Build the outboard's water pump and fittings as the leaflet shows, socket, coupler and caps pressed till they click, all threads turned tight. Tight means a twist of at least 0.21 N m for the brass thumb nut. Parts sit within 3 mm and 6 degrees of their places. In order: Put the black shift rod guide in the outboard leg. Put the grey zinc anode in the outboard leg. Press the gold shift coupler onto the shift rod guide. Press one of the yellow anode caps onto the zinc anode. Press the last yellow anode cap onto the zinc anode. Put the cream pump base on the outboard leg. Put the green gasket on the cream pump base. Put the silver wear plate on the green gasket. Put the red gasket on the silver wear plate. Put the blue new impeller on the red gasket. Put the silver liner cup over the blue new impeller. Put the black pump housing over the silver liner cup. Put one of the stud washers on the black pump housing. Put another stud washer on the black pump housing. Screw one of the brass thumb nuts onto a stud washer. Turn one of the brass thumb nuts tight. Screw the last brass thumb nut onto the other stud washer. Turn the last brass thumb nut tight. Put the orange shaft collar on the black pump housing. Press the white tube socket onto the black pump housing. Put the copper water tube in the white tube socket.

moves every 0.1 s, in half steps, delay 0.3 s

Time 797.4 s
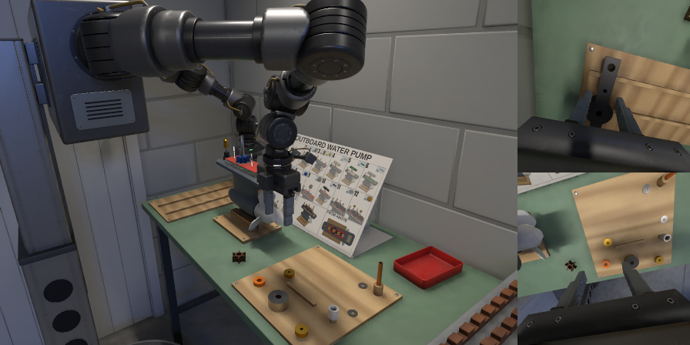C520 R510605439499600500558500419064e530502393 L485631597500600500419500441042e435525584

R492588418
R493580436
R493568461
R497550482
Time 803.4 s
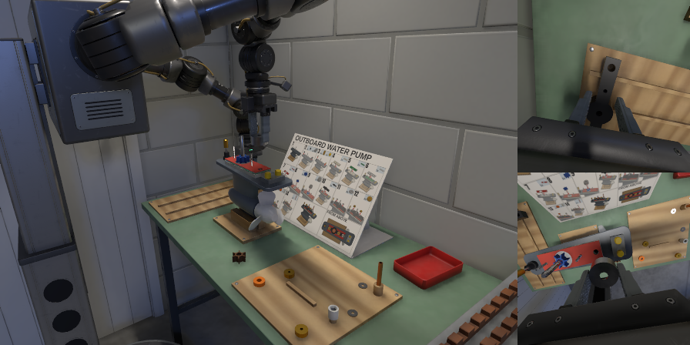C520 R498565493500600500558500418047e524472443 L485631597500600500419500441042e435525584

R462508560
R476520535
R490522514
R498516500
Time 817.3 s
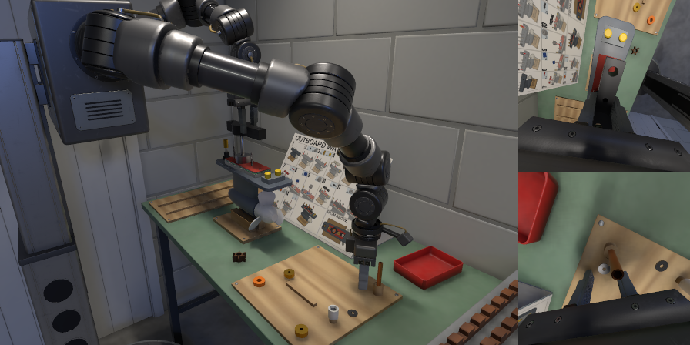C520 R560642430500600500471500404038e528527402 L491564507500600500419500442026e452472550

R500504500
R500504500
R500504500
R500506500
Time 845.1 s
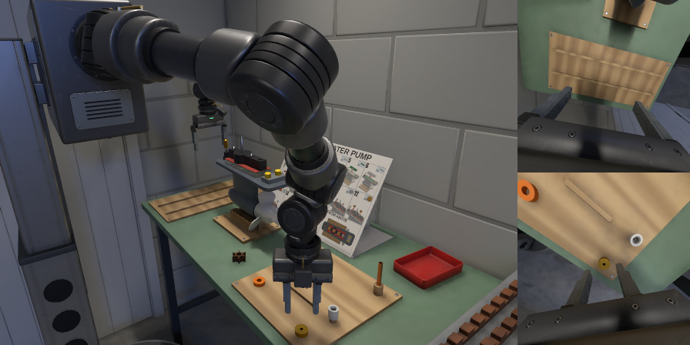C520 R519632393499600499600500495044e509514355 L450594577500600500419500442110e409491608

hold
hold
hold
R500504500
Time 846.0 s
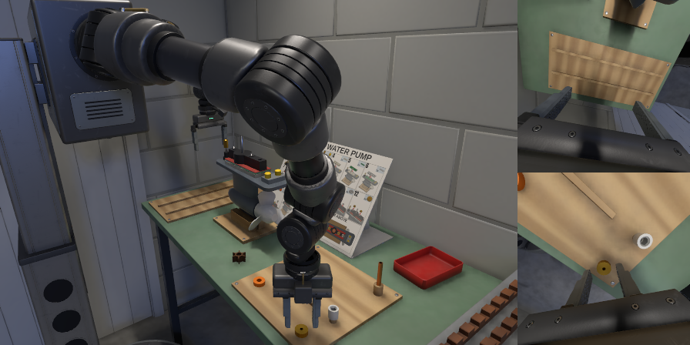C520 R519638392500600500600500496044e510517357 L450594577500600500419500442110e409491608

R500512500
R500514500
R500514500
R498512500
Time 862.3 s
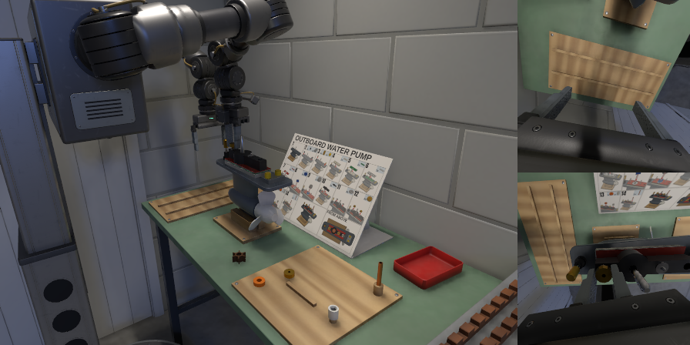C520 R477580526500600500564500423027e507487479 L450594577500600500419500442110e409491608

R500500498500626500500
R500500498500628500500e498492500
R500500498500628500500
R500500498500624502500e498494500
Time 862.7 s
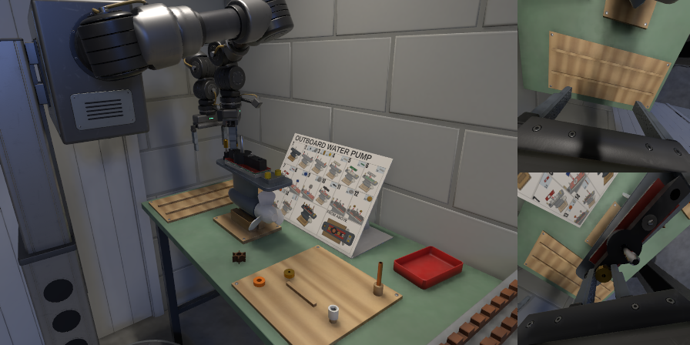C520 R477580526500600500488500401027e507487479 L450594577500600500419500442110e409491608

R500500498500626502500e500500500
R500500498500626502500
R500500498500628500500e498504502
R500500498500628502500e500502500
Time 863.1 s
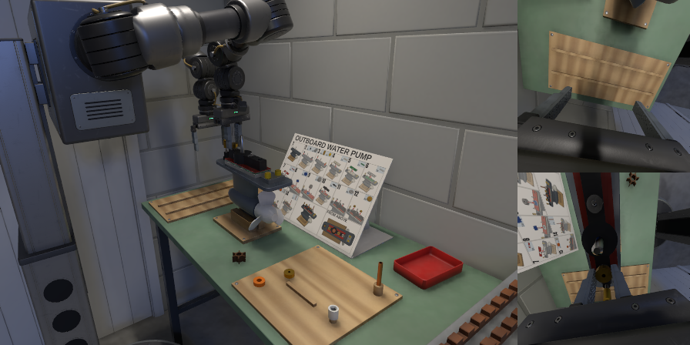C520 R477580526500600500419501442027e507487479 L450594577500600500419500442110e409491608

R500500498500618502500
R500500498500580502500
hold
hold
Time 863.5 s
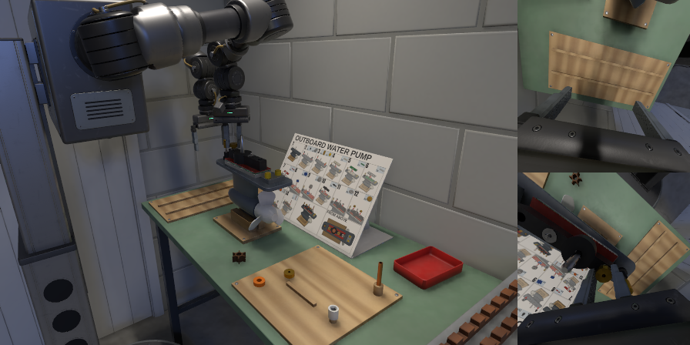C520 R477580526501600500402501520027e507487479 L450594577500600500419500442110e409491608

hold
R500500500500496500510
R500500500500484500508
R500500500500448500500
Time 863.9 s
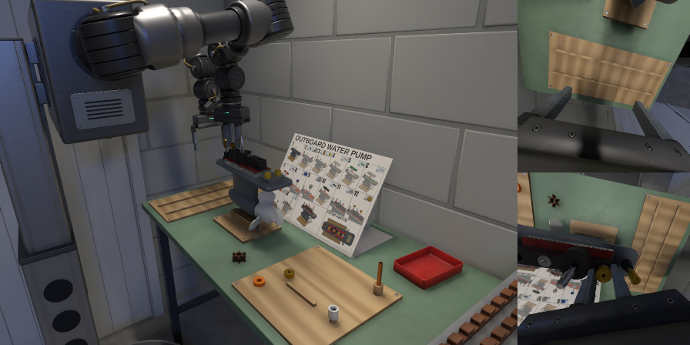C520 R477580526500600500415500553027e507488479 L450594577500600500419500442110e409491608

R500498500500408500500e494476501
R500498500500384500500
R500498500500376500500
R500500498500376500500e489470504
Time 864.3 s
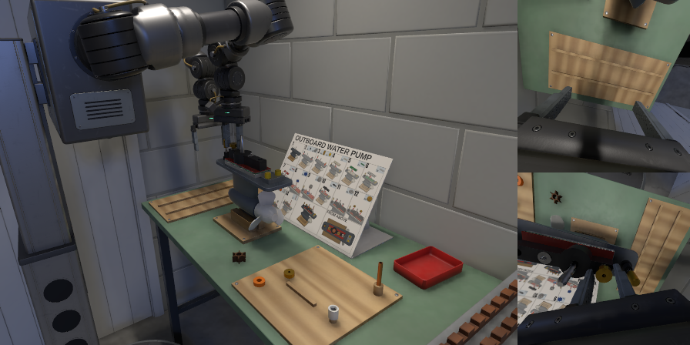C520 R477581526500600500409500542035e507488479 L450594577500600500419500442110e409491608

R500500500500374500500
R500500500500376500500
R498500500500376500500e487472504
R500498498502376500500
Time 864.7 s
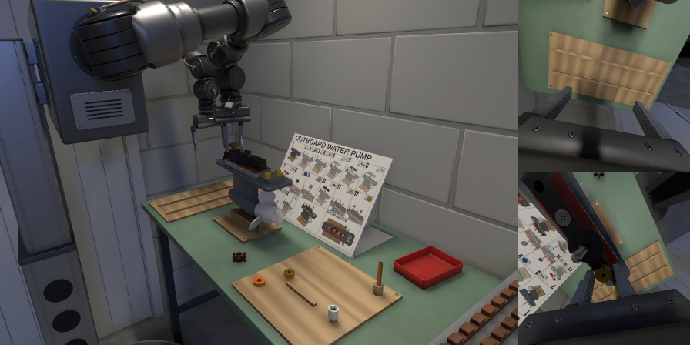C520 R477580526500600500410500457035e505481480 L450594577500600500419500442110e409491608

R500498500502376500500
R500500500502374500500e481472507
R500500500500376498500
R500500500500378498500
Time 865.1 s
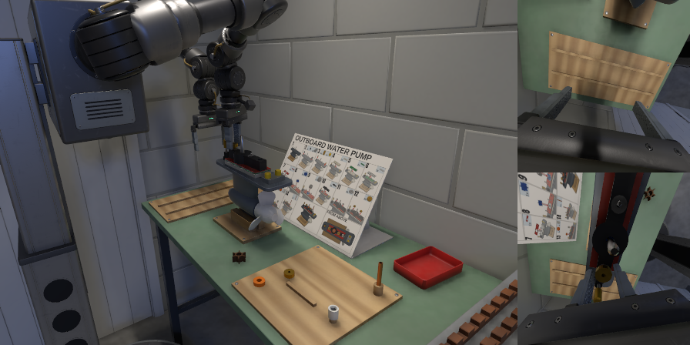C520 R477580526500600500460500409035e503477480 L450594577500600500419500442110e409491608

R500498500500376500500e494490501
R498498500500376500500e502498498
R500500498500376500500e506504497
R500500498500376500500
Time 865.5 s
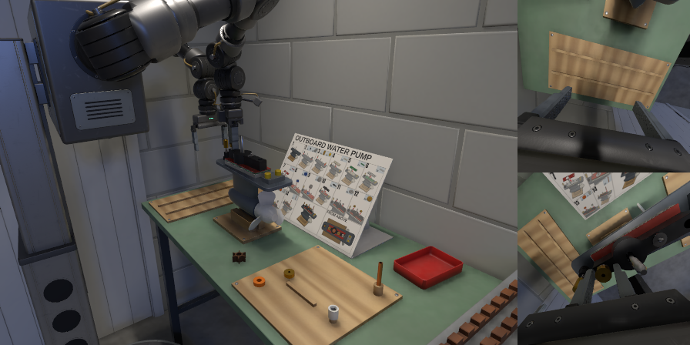C520 R477580526500600500539500408035e499472482 L450594577500600500419500442110e409491608

R500500500500376500500e502502500
R500498500500376500500
R500500500500376500500e504504497
R500500500500374500500
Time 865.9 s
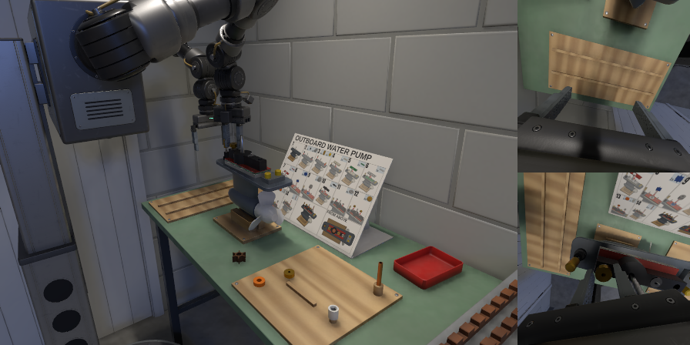C520 R477580526500600500597500475035e499472482 L450594577500600500419500442110e409491608

R500502500500376500500e504508499
R500500500502376500500
R500500498502378500500e508506497
R500498498500376500500
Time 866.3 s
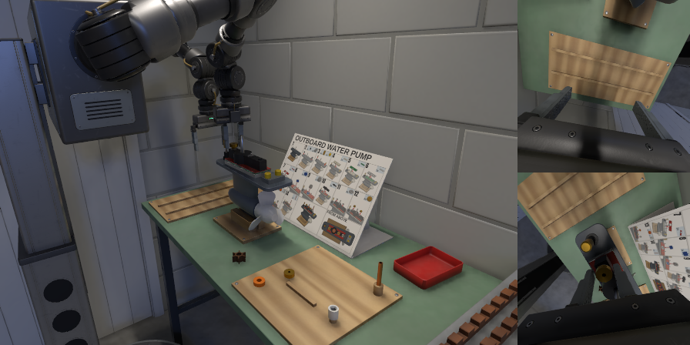C520 R477580526500600500590501544035e499472482 L450594577500600500419500442110e409491608

R500500498500376500500e504506499
R500500500500376500500
R500500500500382500483
R500498500500416498500
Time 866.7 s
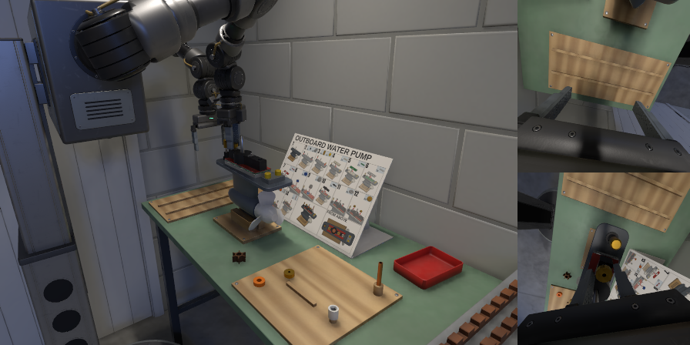C520 R477580526500600500530500595035e499472482 L450594577500600500419500442110e409491608

R500500500500456500500
R500500498500490500500
R500500498500514500500
R500500498500556500500
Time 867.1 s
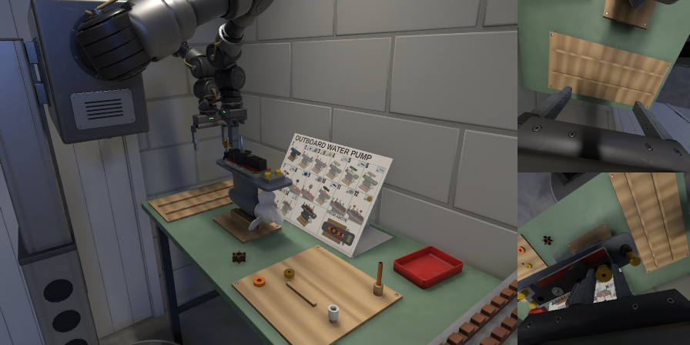C520 R477580526500600500459500591027e497470483 L450594577500600500419500442110e409491608

R500500498500594500500
R500500498500618500500
R500500498500624502500
R500500498500626502500
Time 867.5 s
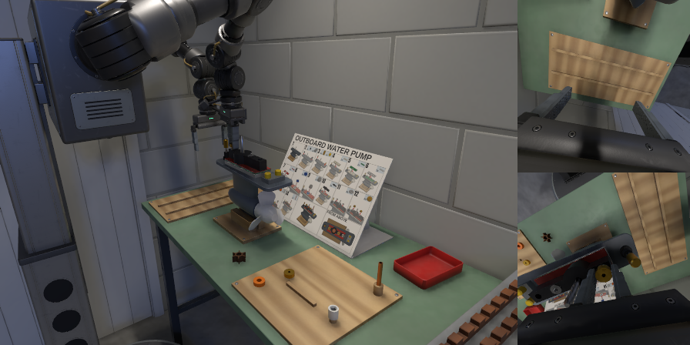C520 R477580526500600500465500594027e498471482 L450594577500600500419500442110e409491608

R500500498500626502500
R500500498500626500500
R500500498500626500500
R500500498500624500500
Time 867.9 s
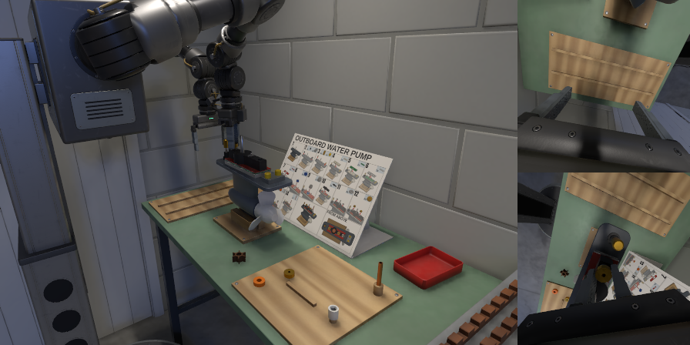C520 R477580526500600500542500591027e502476481 L450594577500600500419500442110e409491608

R500500498500626502500
R500500498500624502500e511522494
R500500498500624502500
R500500498500624502500
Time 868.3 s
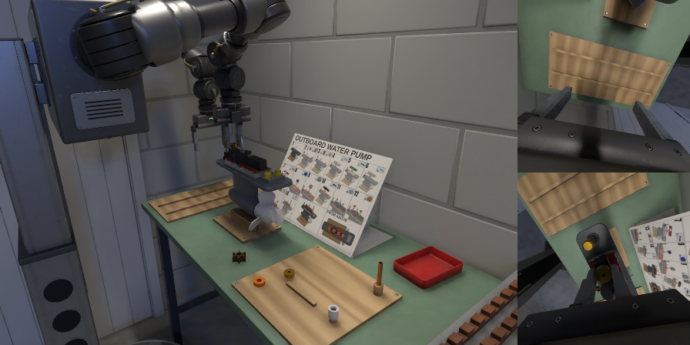C520 R477580526500600500595500531027e505482479 L450594577500600500419500442110e409491608

R500500498500626502500e502510500
R500500498500626502500
R500500498500626502500e498494500
R500500498500626502500e502498498
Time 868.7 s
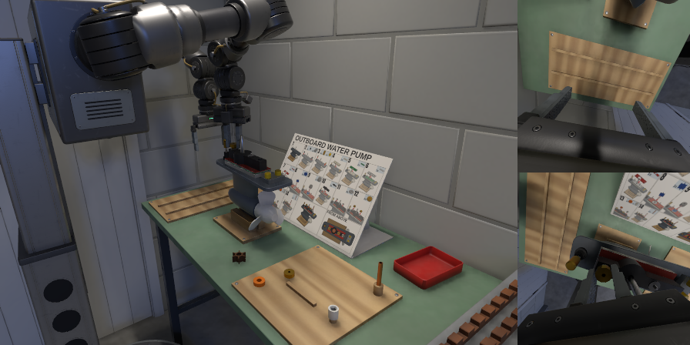C520 R477580526500600500588500453027e507487479 L450594577500600500419500442110e409491608

R500500498500624502500
R500500498500626500500e500500500
R500500498500626502500e500500500
R500500498500624500500e496494503
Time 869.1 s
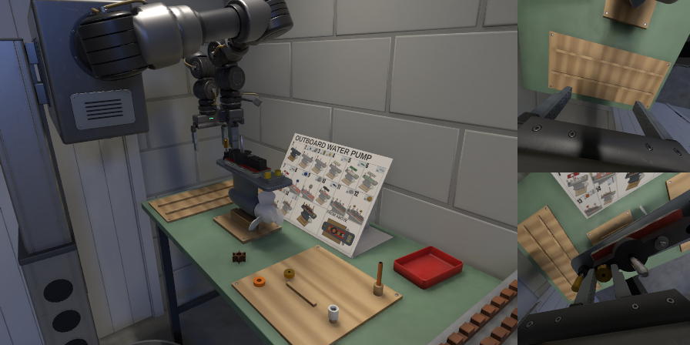C520 R477581526500600500526500403027e507486479 L450594577500600500419500442110e409491608

R500500498500624500500e500498500
R500500498500626500500
R500500498500626502500e502498498
R500500498500624502500
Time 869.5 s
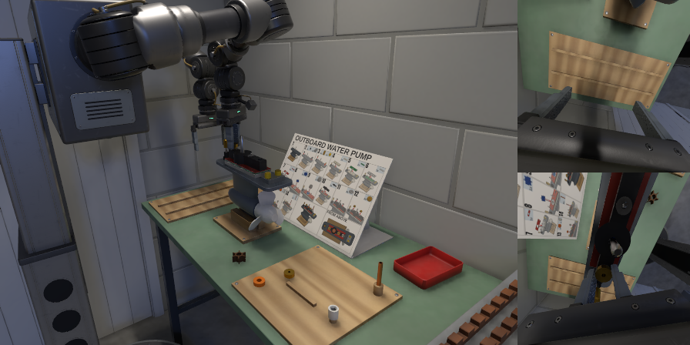C520 R477581526500600500448500415027e507487479 L450594577500600500419500442110e409491608

R500500498500624500500e502506500
R500500498500624500500e502506500
R500500498500618500500e500498500
R500500498500582500500
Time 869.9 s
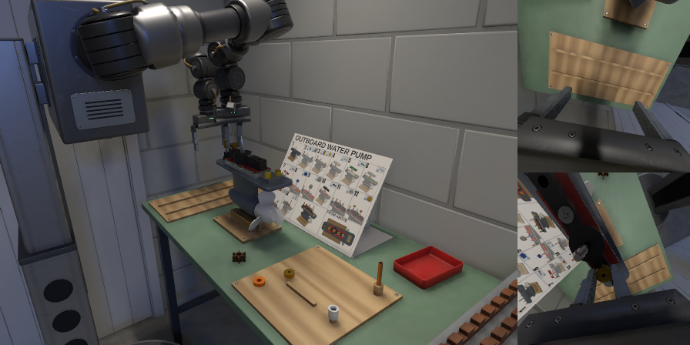C520 R477581526500600500402500480027e507487479 L450594577500600500419500442110e409491608

hold
R500500498500508502500
hold
hold
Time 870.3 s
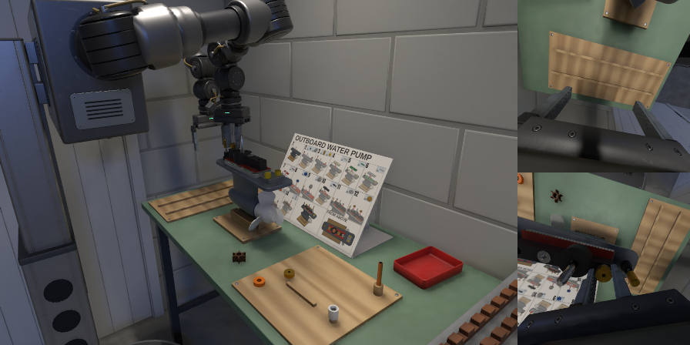C520 R477581526501600500413501550027e507488479 L450594577500600500419500442110e409491608

R500500498500496500510
R500500498500484500508
R500500498500446500500e496484501
R500498500500408500500
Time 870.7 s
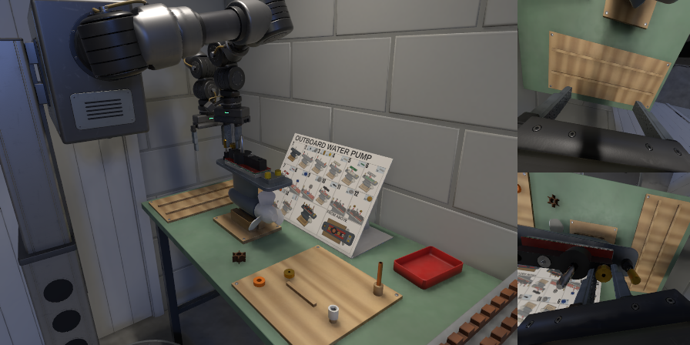C520 R477581526500600500415500553027e507488479 L450594577500600500419500442110e409491608

R500498500500382500500
R498500500500376500500e489470504
R500500500500376500500
R500500500500376500500
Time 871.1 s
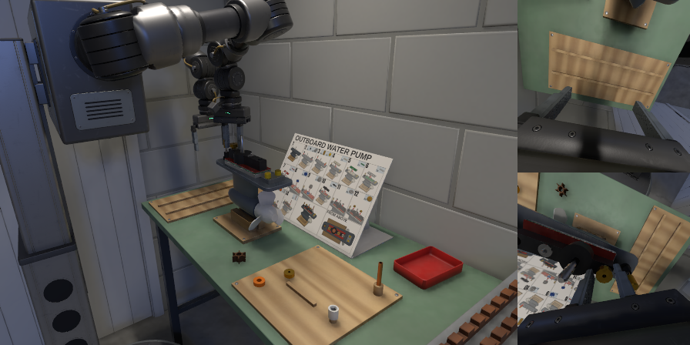C520 R477581526500600500401500516035e506485479 L450594577500600500419500442110e409491608

R500498500500376500500
R500500500500376500500e487472504
R500498500500376500500
R500500500500376500500
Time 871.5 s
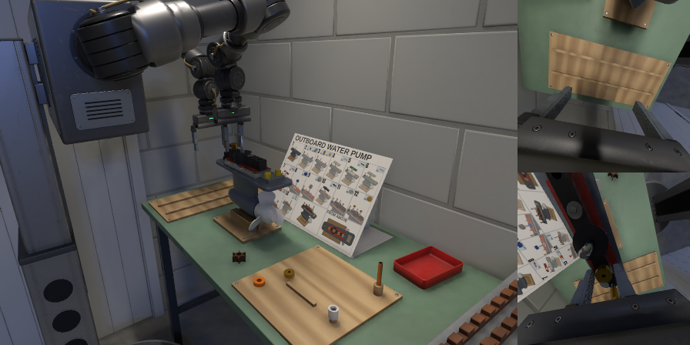C520 R477581526500600500415500448035e504481480 L450594577500600500419500442110e409491608

R500498500502376500500e481472507
R500500498502376500500
R500498500502374500500e489484504
R500500498500376498500
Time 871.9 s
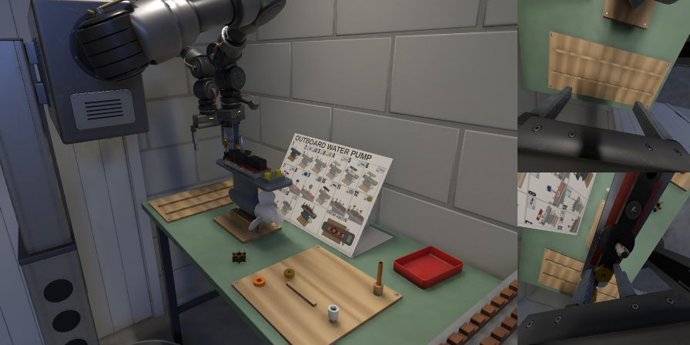C520 R477581526500600500479500402035e502476481 L450594577500600500419500442110e409491608

R500500500500376498500e500500500
R500500500500376500500
R500500500500376500500e506506497
R502498500500376500500
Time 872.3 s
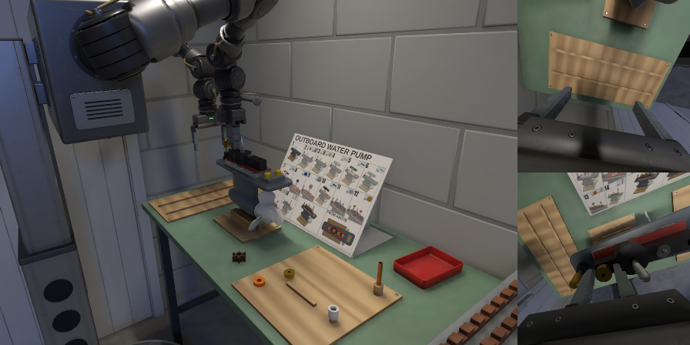C520 R477581526500600500556500417035e499472482 L450594577500600500419500442110e409491608

R500500498500376500500e506504497
R500500498500376500500e502502500
R498500500500376500500e504506499
R500500500502376500500e500500500
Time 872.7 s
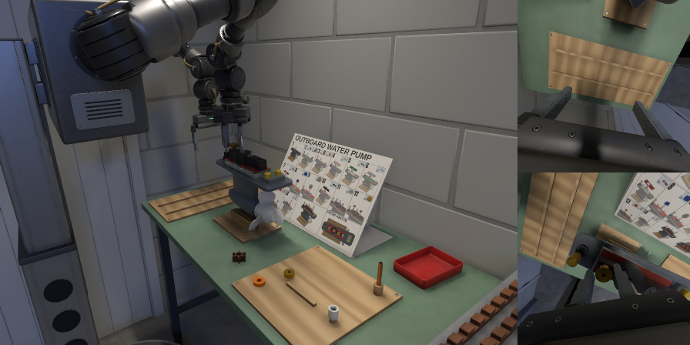C520 R477581526500600500599500484035e499472482 L450594577500600500419500442110e409491608

R500500500500376500500e502502500
R500500500500376500500e500500500
R500500500500376500500
R500500500500376500500e498498500
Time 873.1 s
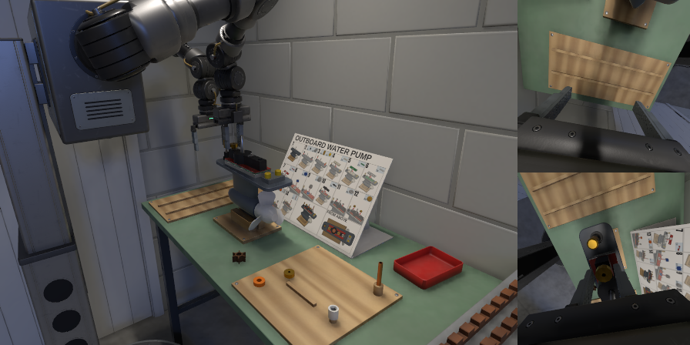C520 R477581526500600500580500561035e499472482 L450594577500600500419500442110e409491608

R500498498500376500500
R498500500500382500483
R500500500500416500500
R500500500500456500500
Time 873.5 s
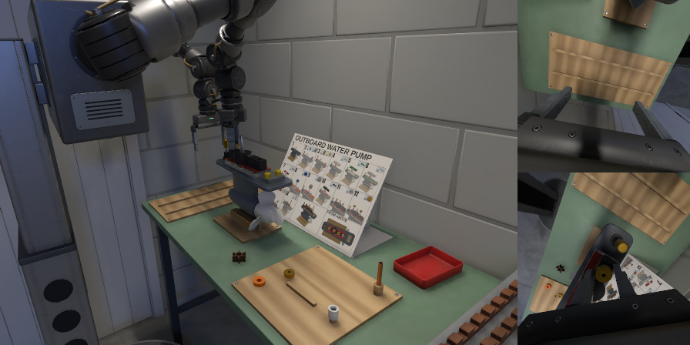C520 R477581526500600500511500599035e499472482 L450594577500600500419500442110e409491608

R500498500500492500500
R500498500500516500500
R500498500500556500500
R500498500500594500500
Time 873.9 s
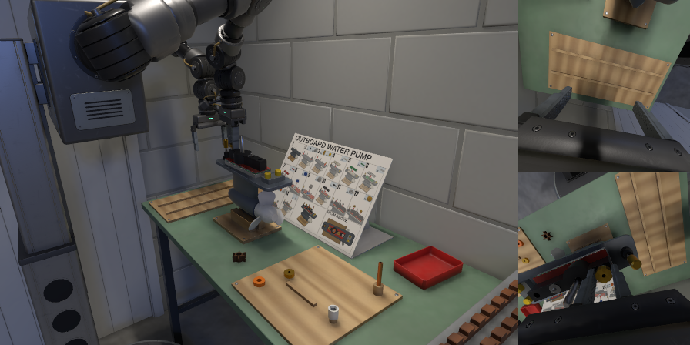C520 R477581526500600499455501589027e497470483 L450594577500600500419500442110e409491608

R500498500500618500500
R502498498500622500500
R502498498500624500500
R502498498500624500500
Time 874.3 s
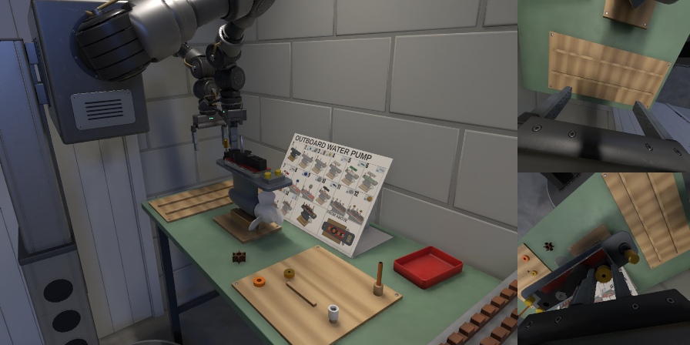C520 R477581526500600499484501599027e499472482 L450594577500600500419500442110e409491608

R502500498500626500500
R502500498500626500500e515524493
R500500498500626500500
R500500498500624500500
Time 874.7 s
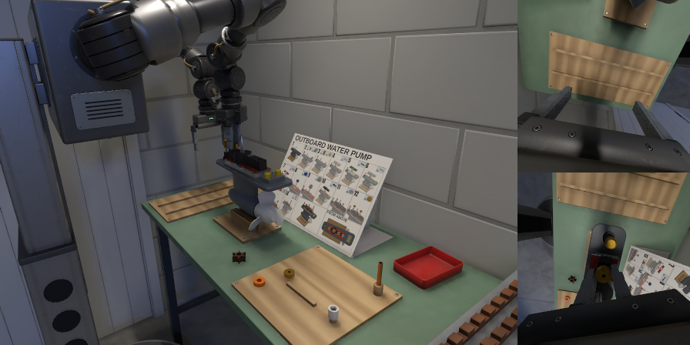C520 R477581526500600500560500580027e503478480 L450594577500600500419500442110e409491608

R500500498500624500500
R500500498500626500500
R500500498500626500500
R500500498500624502500e504506497
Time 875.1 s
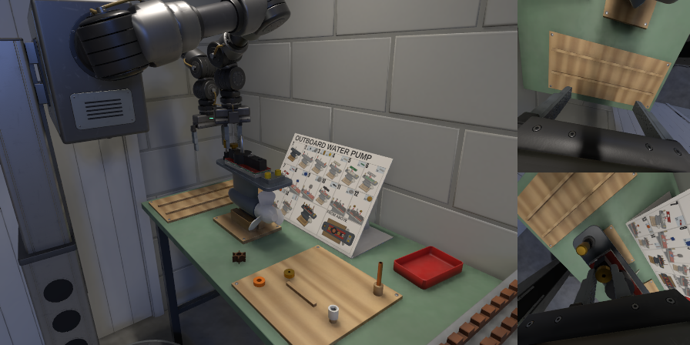C520 R477581526500600500600500502027e506484479 L450594577500600500419500442110e409491608

R500500498500624502500e502498498
R500500498500624500500
R500500498500626500500e500500500
R500500498500626502500
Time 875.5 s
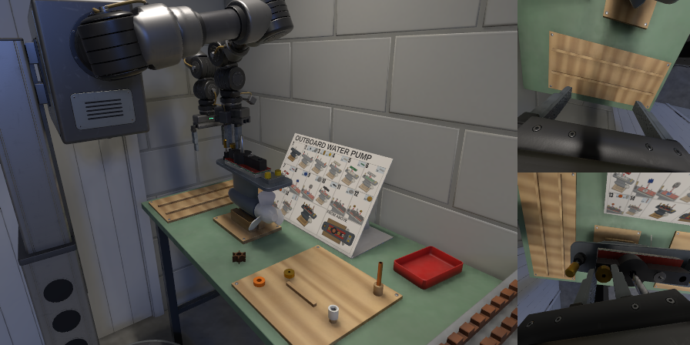C520 R477581526500600500576500436027e507487479 L450594577500600500419500442110e409491608

R500500498500626502500e498492500
R500500498500626502500e498494500
R500500498500624500500
R500500498500624500500e500500500
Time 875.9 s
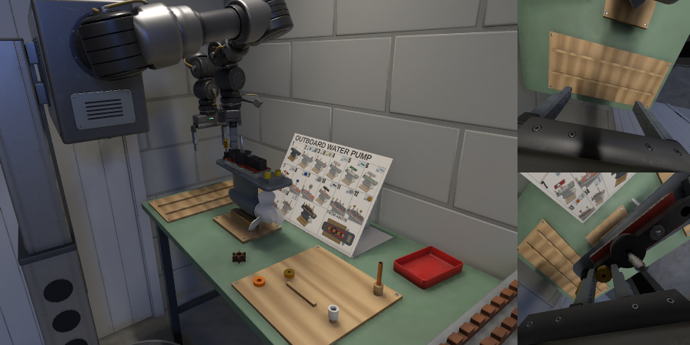C520 R477581526500600500496500400027e507488479 L450594577500600500419500442110e409491608

R500500498500624500500
R500500500500626500500e496494503
R500500500500626500500e500500500
R500500500500626500500
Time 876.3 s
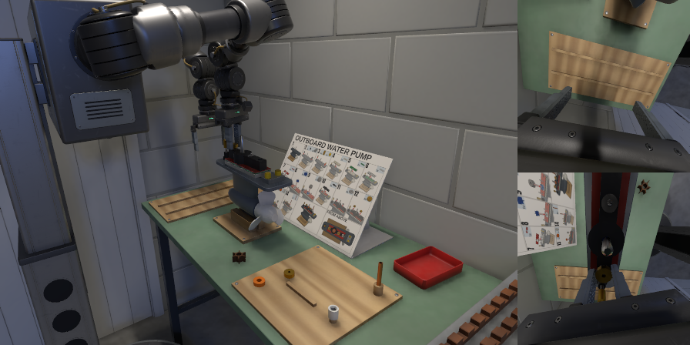C520 R477581526500600500432500427027e507487479 L450594577500600500419500442110e409491608

R500500500500626500500e508520497
R500500500500620502500e502510500
R500500500500580502500
hold
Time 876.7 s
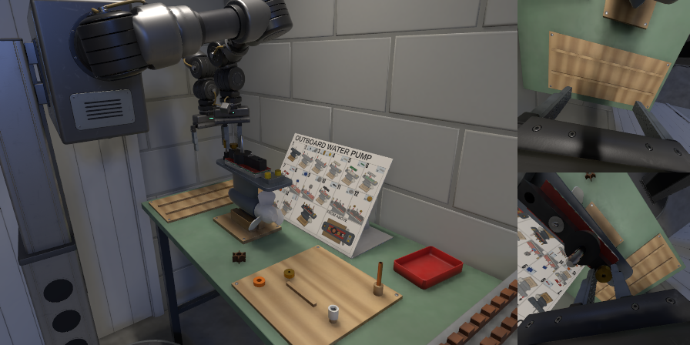C520 R477581526501600500400501499027e507488479 L450594577500600500419500442110e409491608

R500498500500508500500
hold
hold
hold
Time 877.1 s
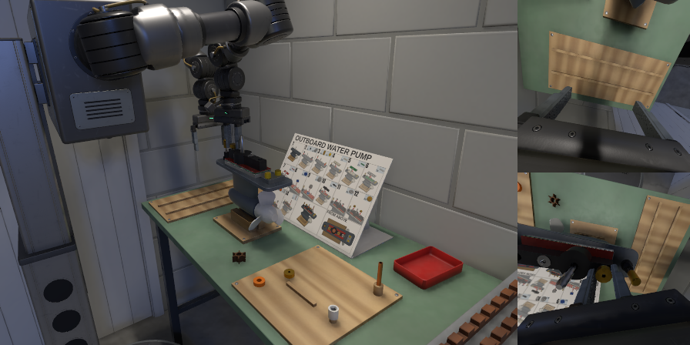C520 R477581526500600500415500552027e507489479 L450594577500600500419500442110e409491608

R500498500500496500510
R500498500500484500508
R500498500500450500500
R500500498500412500500
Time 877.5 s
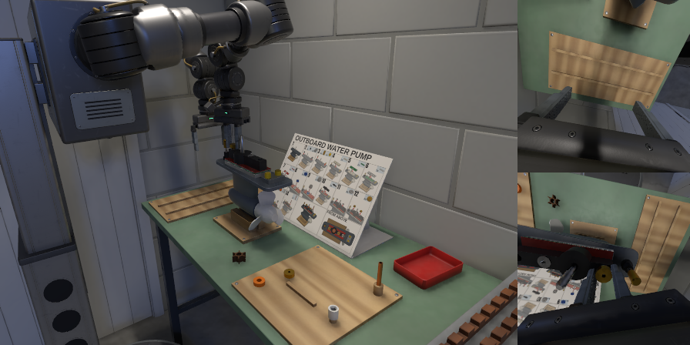C520 R477581526500600499415500553027e507489479 L450594577500600500419500442110e409491608

R500500498500388500500e491474504
R500500500500382500500
R500500500500382500500
R500500500500382500500e489472504
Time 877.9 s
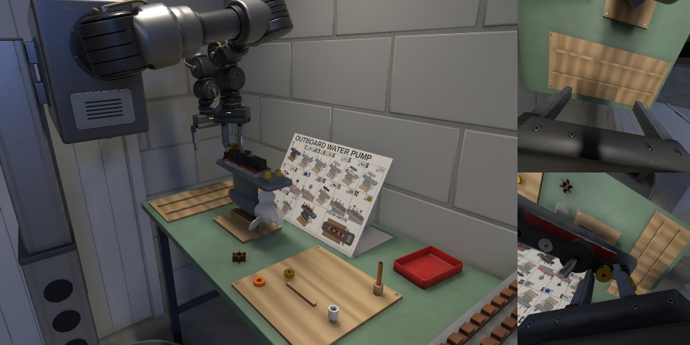C520 R477581526500600500401500517035e507488479 L450594577500600500419500442110e409491608

R500500498500382500500
R500498500502380500500
R498500500500382500500e487474504
R500500500500382500500
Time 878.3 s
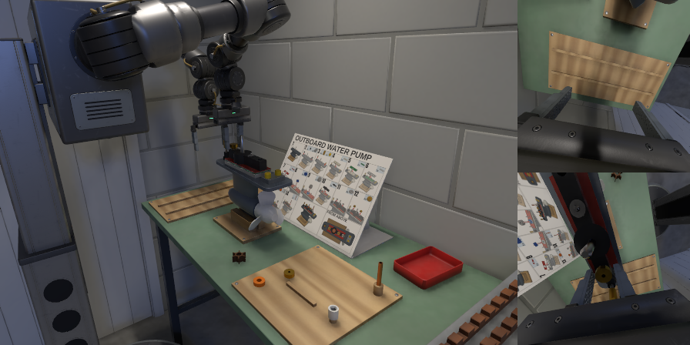C520 R477581526500600500417500444035e505483480 L450594577500600500419500442110e409491608

R500500500500382500500
R500498500500382500500e485472505
R500498500500382500500
R500498500502382500500
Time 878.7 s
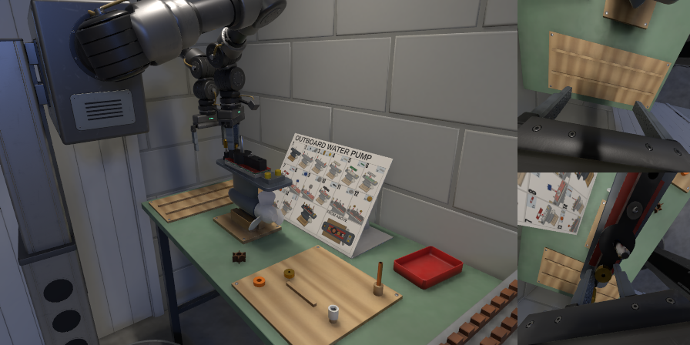C520 R477581526500600500480500402035e502477481 L450594577500600500419500442110e409491608

R500500500502382500500e496492501
R500500498500380500500
R500500498500380500500e502504500
R500500500500382500500
